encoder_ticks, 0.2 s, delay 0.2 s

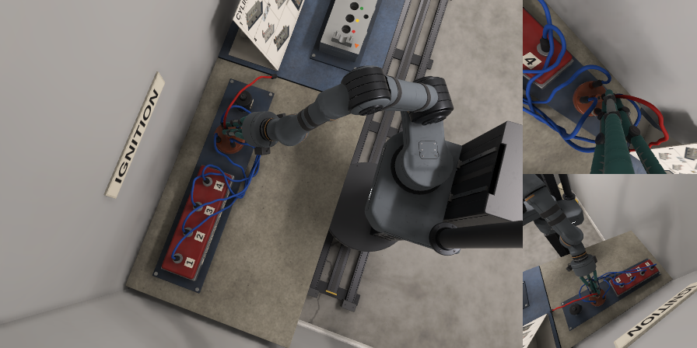R joints 71 -102 41 108 -110 25 33, 620 35 1022, 66 -2 -75, 75 0 66, 13. Torso joints 851. Base. Camera 385 347 2286, 7 -16 -98, -95 -32 -2
2857,886,2510,3275,801,2331,2418,13,851,0,0,2048

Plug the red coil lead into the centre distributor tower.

2880,863,2535,3261,775,2334,2444,0,851,0,0,2048
